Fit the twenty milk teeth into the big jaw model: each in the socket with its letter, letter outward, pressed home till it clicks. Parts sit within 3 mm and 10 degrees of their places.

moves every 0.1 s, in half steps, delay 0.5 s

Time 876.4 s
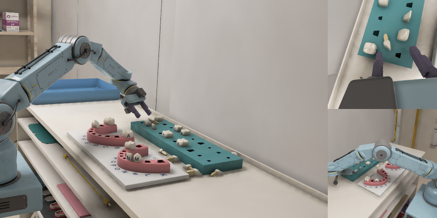C514 R489607654561562450437500422052e423542613

R502502499500498500500
R507506489500496500500
R512512480499496498500
R517516479
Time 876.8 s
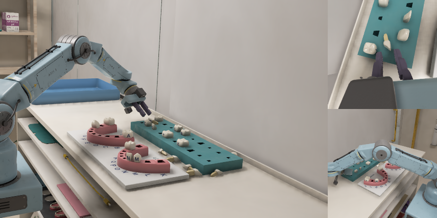C514 R489607654561562450437500422024e423542613

R516518485
R514514489
R509510493
R503504495
hold
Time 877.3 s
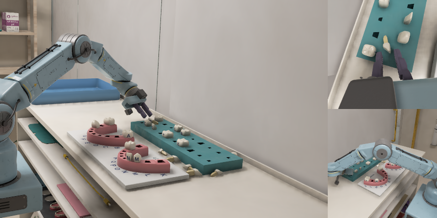C514 R491608651562561451439500421024e424541612

R500500500
hold
hold
R500498500500500500476
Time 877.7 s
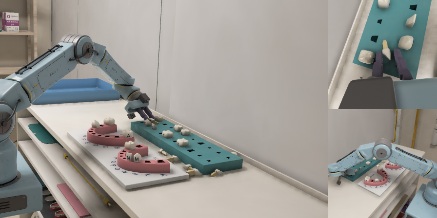C514 R494611649562561451439500421024e426541611

hold
hold
hold
hold
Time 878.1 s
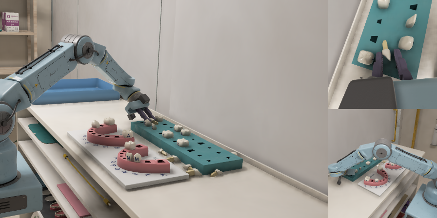C514 R494612649562561451439500421024e426541611

hold
hold
R500490500
R500474500
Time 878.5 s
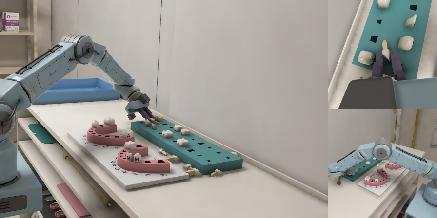C514 R494611649562561451439500421016e426541611

R500462500
R499462498501500502500
R490462487505498509500
R479462470509498518500
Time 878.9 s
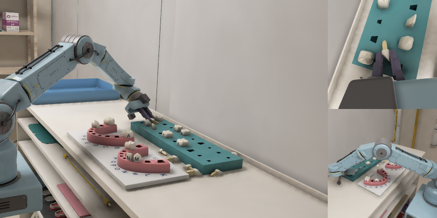C514 R494611649562561451439500421015e426541611

R466472450513498530500
R455494436519496541500
R446504428524494547500e530420395
R443504428525494549500
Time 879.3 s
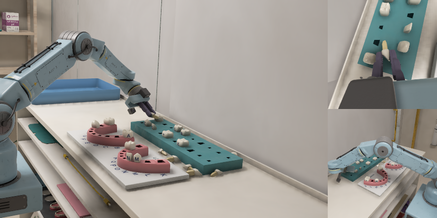C514 R494604648562562452439499421015e425535608

R443504428525494551500
R442504426527494550500
R442504426527494550500
R442502426527492547500
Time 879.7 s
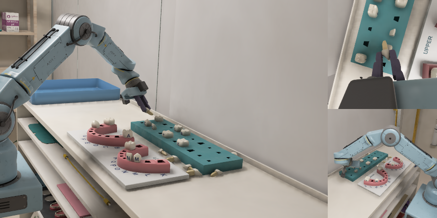C514 R487599639549578460442495419015e427522597

R443502428527492547500
R443500428529494546500
R445500429529494546500e525490399
R447498429527494545500
